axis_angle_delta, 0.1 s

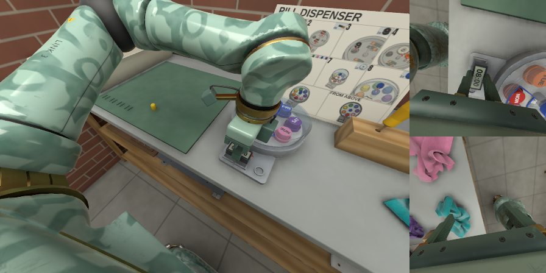R 360 -524 218, 0 0 -100, -100 -1 0, 110. L 444 68 50, 0 1 -100, 100 -4 0, 27. Base. Head 32 50. Camera 238 40 330, 54 34 -77, 53 -85 0

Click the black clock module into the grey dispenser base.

right position: 0.0 0.0 0.0
left position: -0.1 0.0 -0.6; gripper: 0.1
base: 0.0 0.0 0.0
